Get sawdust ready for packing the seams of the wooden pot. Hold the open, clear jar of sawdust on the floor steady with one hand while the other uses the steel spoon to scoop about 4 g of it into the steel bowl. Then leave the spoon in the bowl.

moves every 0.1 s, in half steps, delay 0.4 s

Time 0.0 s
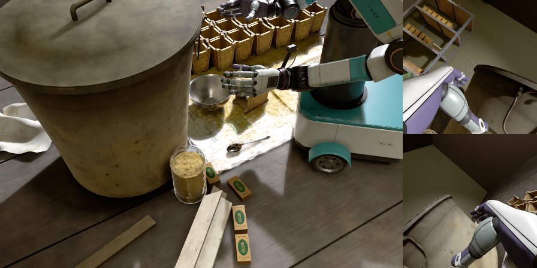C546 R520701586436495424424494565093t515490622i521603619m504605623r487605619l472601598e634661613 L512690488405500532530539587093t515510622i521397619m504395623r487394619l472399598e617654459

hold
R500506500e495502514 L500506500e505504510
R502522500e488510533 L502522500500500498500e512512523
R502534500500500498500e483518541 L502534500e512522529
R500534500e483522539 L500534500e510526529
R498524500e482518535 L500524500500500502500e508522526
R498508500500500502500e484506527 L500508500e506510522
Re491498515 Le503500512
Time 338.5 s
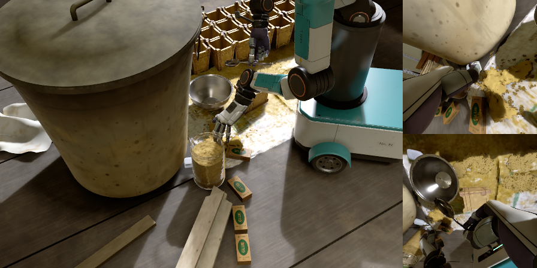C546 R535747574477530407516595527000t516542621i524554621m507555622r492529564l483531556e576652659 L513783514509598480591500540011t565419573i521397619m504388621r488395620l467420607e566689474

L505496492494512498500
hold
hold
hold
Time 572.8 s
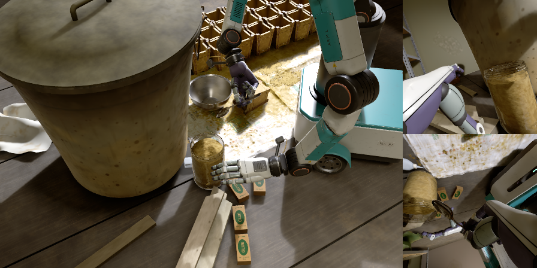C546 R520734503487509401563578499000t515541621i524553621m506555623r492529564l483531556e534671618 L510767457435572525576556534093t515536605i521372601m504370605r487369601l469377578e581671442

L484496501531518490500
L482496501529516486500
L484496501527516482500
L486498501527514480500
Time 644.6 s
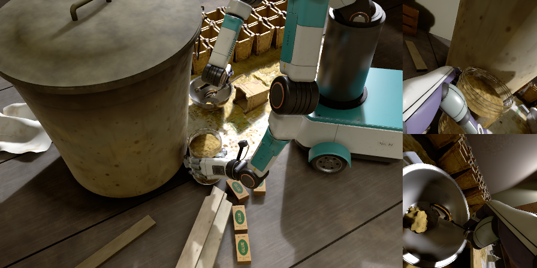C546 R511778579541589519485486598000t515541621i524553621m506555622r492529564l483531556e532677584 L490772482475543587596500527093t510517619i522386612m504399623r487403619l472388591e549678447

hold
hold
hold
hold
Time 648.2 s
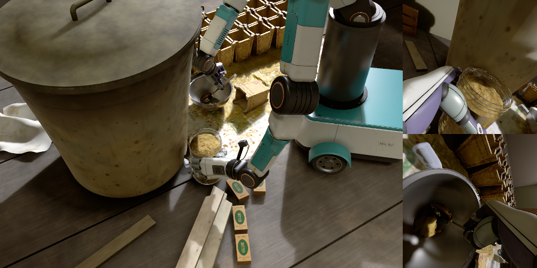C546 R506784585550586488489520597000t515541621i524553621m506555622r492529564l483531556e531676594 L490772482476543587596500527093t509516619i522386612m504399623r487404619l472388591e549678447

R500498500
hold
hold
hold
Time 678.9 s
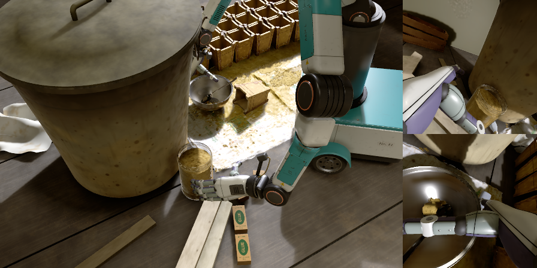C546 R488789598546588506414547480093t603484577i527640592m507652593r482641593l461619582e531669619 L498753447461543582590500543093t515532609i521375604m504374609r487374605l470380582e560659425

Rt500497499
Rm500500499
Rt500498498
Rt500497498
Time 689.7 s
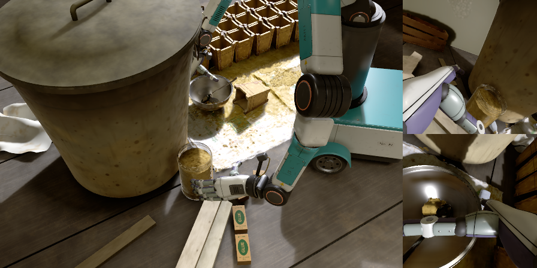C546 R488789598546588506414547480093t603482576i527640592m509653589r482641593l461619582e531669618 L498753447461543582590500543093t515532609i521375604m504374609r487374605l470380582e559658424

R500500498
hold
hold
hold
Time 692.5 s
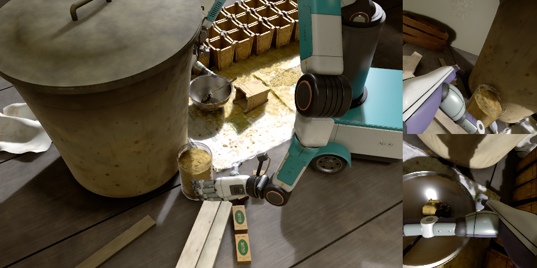C546 R485784599547587512416549476093t603482576i527640592m509653589r482641593l461619582e529666621 L498753447461543582590500543093t515532609i521375604m504374609r487374605l470380582e559658424

hold
R502500500
R500500498
hold
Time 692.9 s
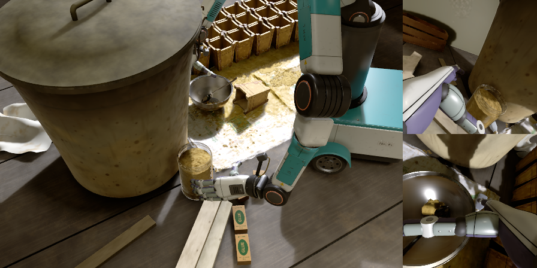C546 R485784599547587512416549476093t603482576i527640592m509653589r482641593l461619582e529666621 L498753447461543582590500543093t515532609i521375604m504374609r487374605l470380582e559659424

hold
hold
hold
hold
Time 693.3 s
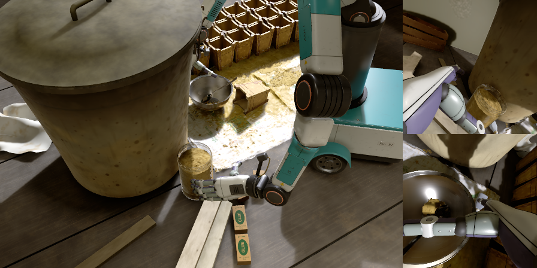C546 R485784599547587512416549476093t603482576i527640592m509653589r482641593l461619582e529666621 L498753447461543582590500543093t515532609i521375604m504374609r487374605l470380582e559658424

hold
hold
hold
hold
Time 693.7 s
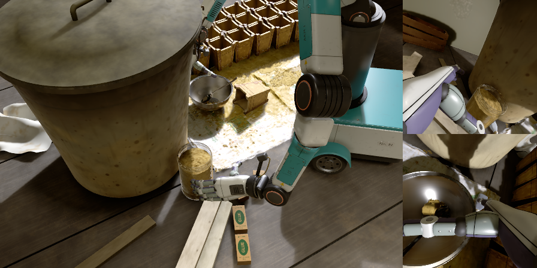C546 R485784598547587512416549476093t603482576i527640592m509653589r482641593l461619582e529666621 L498753447461543582590500544093t515532609i521375604m504374609r487374605l470380582e559658424

hold
hold
hold
hold
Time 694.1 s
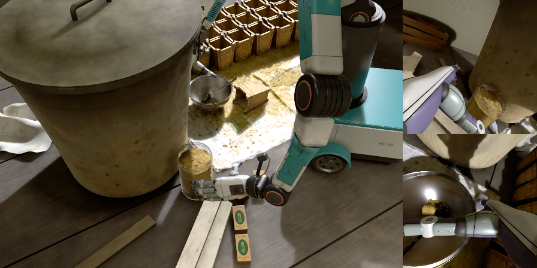C546 R485784598547587512416549476093t603482576i527640592m509653589r482641593l461619582e529666621 L498753447461543582590500544093t515532609i521375604m504374609r487374605l470380582e559658424

hold
hold
hold
R502498502 L500498502
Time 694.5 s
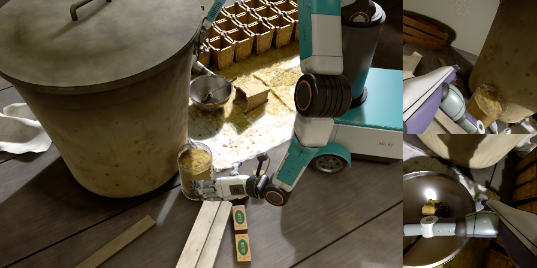C546 R485784598547587512416549476093t603482576i527640592m509653589r482641593l461619582e529666621 L498753447461543582590500544093t515532609i521375604m504374609r487374605l470380582e559658424

hold
hold
hold
hold
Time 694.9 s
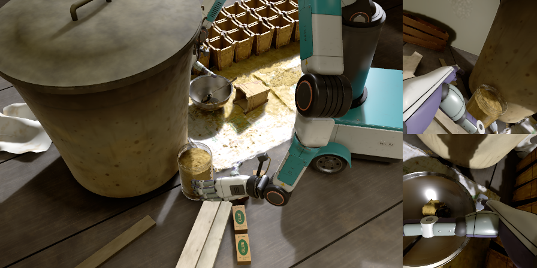C546 R485784598547587512416549475093t603482576i527640592m509653589r482641593l461619582e529666620 L499753447460543581590500544093t515532609i521375604m504374609r487374605l470380582e560658424

hold
hold
L500500500
hold
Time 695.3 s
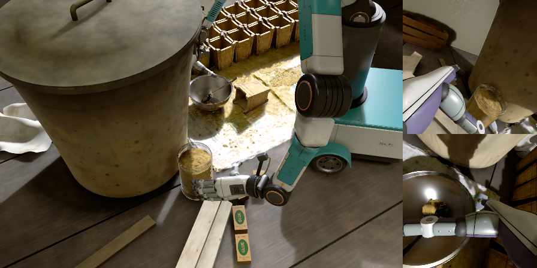C546 R485784599547587512416549476093t603482576i527640592m509653589r482641593l461619582e529666621 L498753447461543582590500543093t515532609i521375604m504374609r487374605l470380582e559658424

R500498500
hold
hold
hold
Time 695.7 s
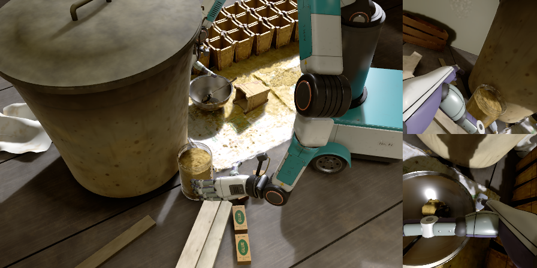C546 R485784599547587512416549476093t603482576i527640592m509653589r482641593l461619582e529666621 L498753447461543582590500543093t515532609i521375604m504374609r487374605l470380582e559658424

hold
hold
hold
R500500500
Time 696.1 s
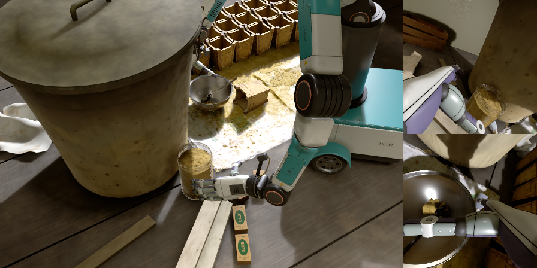C546 R485784599547587512416549476093t603482576i527640592m509653589r482641593l461619582e529666621 L498753447461543582590500543093t515532609i521375604m504374609r487374605l470380582e559659424

hold
hold
hold
hold
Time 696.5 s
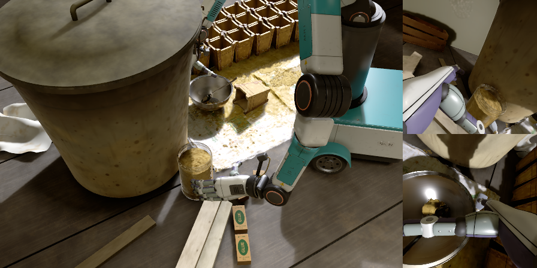C546 R485784599547587512416549476093t603482576i527640592m509653589r482641593l461619582e529666621 L498753447461543582590500543093t515532609i521375604m504374609r487374605l470380582e559659424

hold
hold
hold
hold
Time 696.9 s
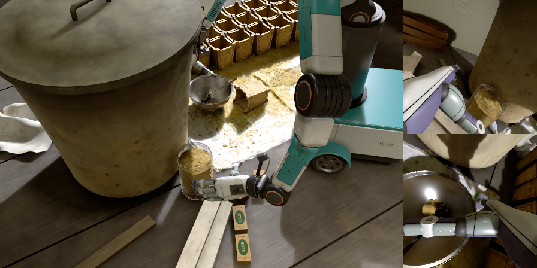C546 R485784599547587512416549476093t603482576i527640592m509653589r482641593l461619582e529666621 L498753447461543582590500543093t515532609i521375604m504374609r487374605l470380582e559659424

hold
hold
hold
hold
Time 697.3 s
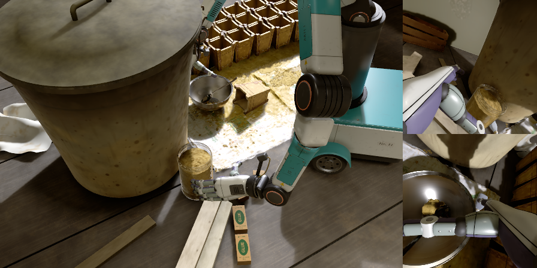C546 R485784599547587512416549476093t603482576i527640592m509653589r482641593l461619582e529666621 L498753447461543582590500543093t515532609i521375604m504374609r487374605l470380582e559659424

hold
hold
R500498500
L500498500
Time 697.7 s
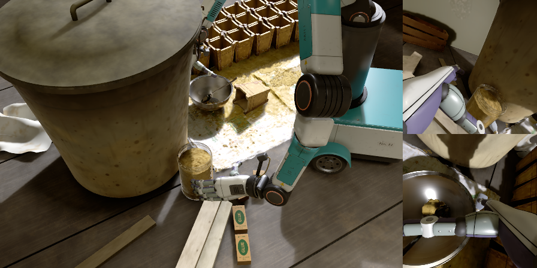C546 R485784599547587512416549476093t603482576i527640592m509653589r482641593l461619582e529666621 L498753447461543582590500543093t515532609i521375604m504374609r487374605l470380582e559659424

R500500500
R500500502
L500500502
hold
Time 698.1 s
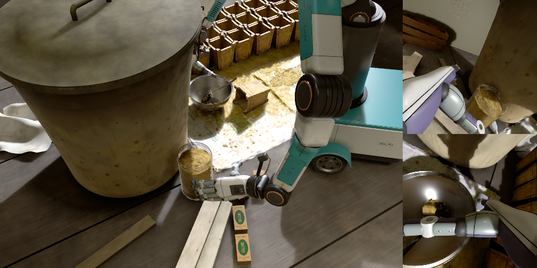C546 R485784598547587512416549476093t603482576i527640592m509653589r482641593l461619582e529666621 L499753447461543582590500544093t515532609i521375604m504374609r487374605l470380582e560659424

hold
hold
R500498498 L502498498
hold
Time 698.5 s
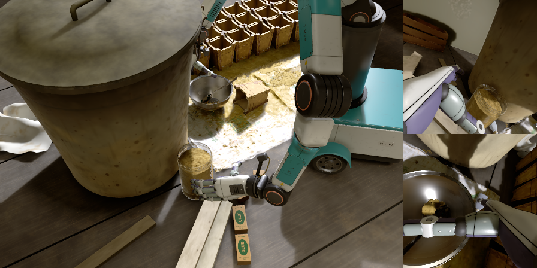C546 R485784599547587512416549476093t603482576i527640592m509653589r482641593l461619582e529666621 L498753447461543582590500543093t515532609i521375604m504374609r487374605l470380582e559659424

hold
hold
hold
hold
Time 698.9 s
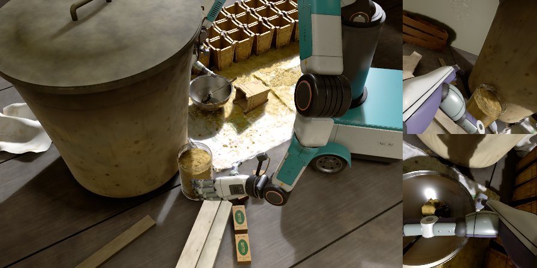C546 R485784599547587512416549476093t603482576i527640592m509653589r482641593l461619582e529666621 L498753447461543582590500543093t515532609i521375604m504374609r487374605l470380582e559659424

hold
hold
hold
R500500500 L500500500
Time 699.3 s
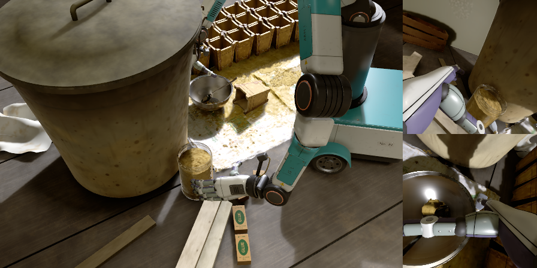C546 R485784599547587512416549476093t603482576i527640592m509653589r482641593l461619582e529666621 L498753447461543582590500543093t515532609i521375604m504374609r487374605l470380582e559658424

R498500498t500503502
R494500496502494504500
R490500495506488506500
R490502495506488504500e487496485
